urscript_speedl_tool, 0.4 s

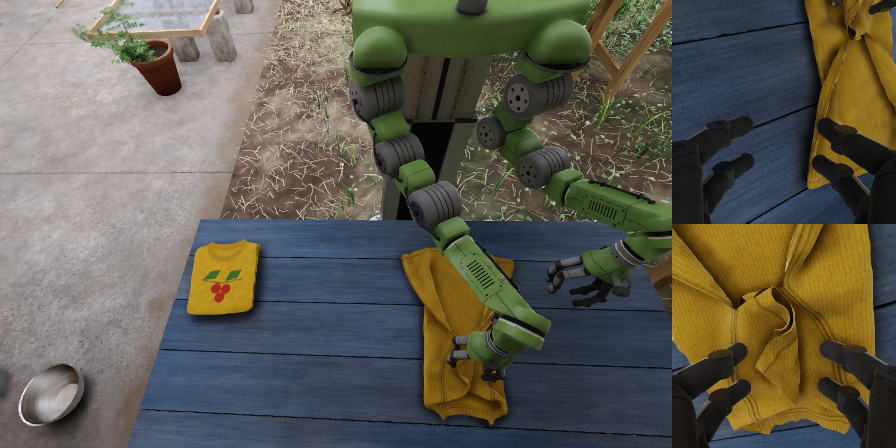R 282 907 170, -13 99 -8, 92 10 -38, 60, tips 18 -38 147, 18 38 147, -18 38 147, -18 -39 147. L 522 822 322, -41 91 -13, -87 -34 36, 53, tips 19 35 146, 18 -34 147, -18 -35 147, -18 34 147. Base. Camera 1750, -5 83 55, 100 6 0

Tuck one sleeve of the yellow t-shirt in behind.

speedl(in_tool([0.003, 0.009, -0.002, -0.04, -0.02, -0.01]), a=5) # right
rq_move(133) # right
set_thumb([0.000, 0.000, 0.000]) # right
set_index([0.000, 0.000, 0.000]) # right
set_middle([0.000, 0.000, 0.000]) # right
set_ring([0.000, 0.000, 0.000]) # right
speedl(in_tool([0.000, 0.000, 0.000, 0.00, 0.00, 0.00]), a=5) # left
rq_move(146) # left
set_thumb([0.000, 0.000, 0.000]) # left
set_index([0.000, 0.000, 0.000]) # left
set_middle([0.000, 0.000, 0.000]) # left
set_ring([0.000, 0.000, 0.000]) # left
set_base([0.000, 0.000, 0.000])
